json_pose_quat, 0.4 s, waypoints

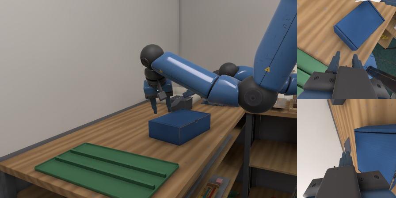R 609 -58 166, 87 3 -50, -50 -2 -87, 0. L 546 195 163, 21 -45 -87, -80 -59 11, 41. Base. Camera -20 882 394, 66 -72 -21, -74 -67 -3
{"right": {"position": [0.609, -0.058, 0.166], "rotation": [0.359, -0.623, 0.600, -0.349], "gripper": 0.000}, "left": {"position": [0.546, 0.195, 0.163], "rotation": [0.161, 0.870, -0.423, 0.198], "gripper": 0.041}, "base": [0.000, 0.000, 0.000]}

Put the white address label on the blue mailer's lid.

{"right": {"position": [0.576, 0.002, 0.165], "rotation": [0.355, -0.613, 0.612, -0.353]}}
